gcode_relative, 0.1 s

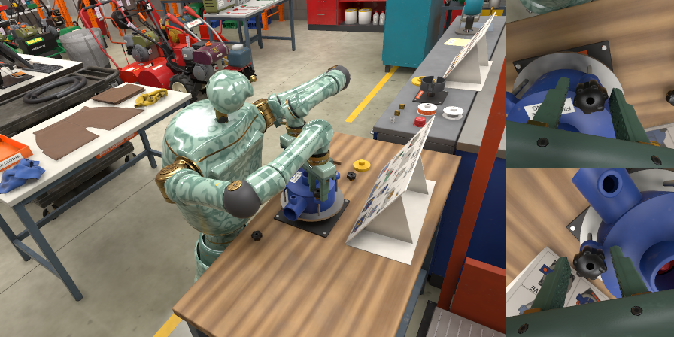R 469 -8 1007, -1 0 -100, -89 46 1, 47. L 333 117 1004, 0 1 -100, 43 90 1, 47. Base. Camera 864 -778 1717, -53 63 -57, 82 56 -13

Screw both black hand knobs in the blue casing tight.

T1 G91 G1 X-0.4 Y0.5 Z0.0 A0.0 B0.0 C8.9 S47.2
T2 G91 G1 X0.7 Y0.1 Z0.5 A-0.2 B-0.2 C9.0 S47.2
